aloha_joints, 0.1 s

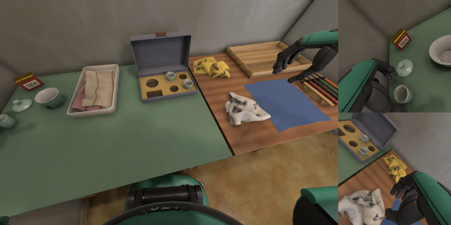R joints 112 103 -80 124 99 -69 0, 433 -372 207, 0 0 -100, 93 37 0, 30, tips 15 24 124, 21 69 126, 4 70 125, -13 70 121, -28 72 109. L joints 110 110 -98 106 69 -56 31, 430 595 88, -1 0 -100, -87 -49 1, 63, tips 15 -8 124, 24 -85 125, 6 -85 126, -10 -40 66, -22 -39 59. Torso joints 158. Base. Head -4 44. Camera 181 -6 423, 53 -5 -85, -7 -100 2
[1.918, 1.917, -1.711, 1.848, 1.207, -0.975, 0.543, 0.65, 0.015, -0.008, 0.124, 0.024, -0.085, 0.125, 0.006, -0.085, 0.126, -0.010, -0.040, 0.066, -0.022, -0.039, 0.059, 1.960, 1.806, -1.394, 2.163, 1.721, -1.208, -0.003, 0.31, 0.015, 0.024, 0.124, 0.021, 0.069, 0.126, 0.004, 0.070, 0.125, -0.013, 0.070, 0.121, -0.028, 0.072, 0.109, 0.158, 0.000, 0.000, 0.000, -0.069, 0.768]

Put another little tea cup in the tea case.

[1.910, 1.921, -1.732, 1.799, 1.227, -0.933, 0.506, 0.65, 0.015, -0.007, 0.124, 0.024, -0.086, 0.125, 0.006, -0.085, 0.126, -0.010, -0.040, 0.066, -0.021, -0.039, 0.060, 1.961, 1.806, -1.393, 2.163, 1.722, -1.209, -0.003, 0.32, 0.015, 0.024, 0.124, 0.021, 0.069, 0.126, 0.004, 0.070, 0.125, -0.013, 0.070, 0.121, -0.027, 0.072, 0.109, 0.158, 0.000, 0.000, 0.000, -0.066, 0.768]
